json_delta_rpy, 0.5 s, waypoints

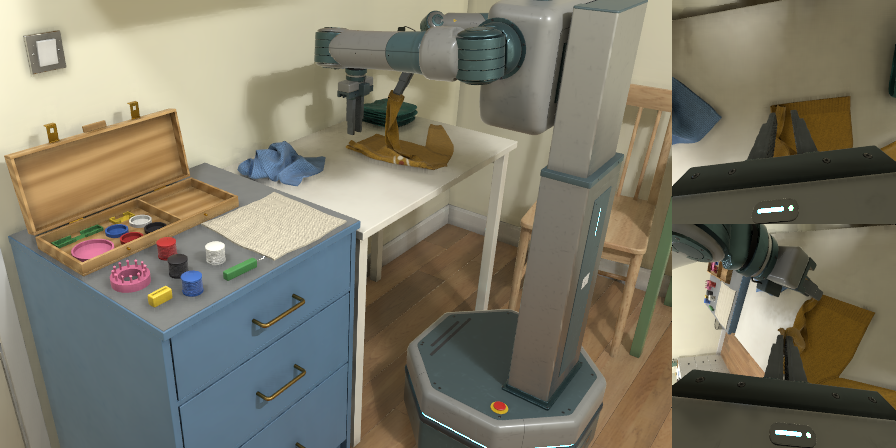R 538 -156 952, 0 71 -70, 24 -68 -69, 4. L 649 -79 822, 0 1 -100, 0 -100 -1, 27. Base. Camera -596 1575 1548, 55 -69 -46, -78 -63 1

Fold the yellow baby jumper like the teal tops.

{"right": {"position": {"x": 1.5, "y": 2.4, "z": 0.1}, "rotation": {"roll": -2.0, "pitch": 0.8, "yaw": -0.7}, "grip": 0.01}, "left": {"position": {"x": -4.0, "y": 46.1, "z": 49.9}, "rotation": {"roll": 0.1, "pitch": -0.1, "yaw": 0.0}}, "base": {"forward": 0.1, "left": 0.0, "turn_left": 0.0}}
